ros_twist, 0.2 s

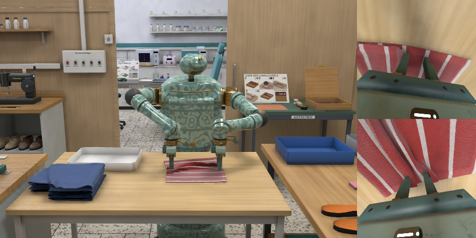R 545 -106 825, -2 0 -100, 100 1 -2, 35. L 542 140 826, -3 -1 -100, 100 1 -3, 37. Base. Camera 2317 -27 1490, -97 -2 -23, -2 100 -1

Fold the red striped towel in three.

right_twist: {linear: {x: 0.078, y: 0.001, z: 0.026}, angular: {x: -0.01, y: -0.17, z: 0.00}}
right_gripper: {position: 0.033}
left_twist: {linear: {x: 0.079, y: -0.001, z: 0.025}, angular: {x: -0.01, y: -0.18, z: 0.00}}
left_gripper: {position: 0.037}
cmd_vel: {linear: {x: 0.000, y: 0.000}, angular: {z: 0.00}}
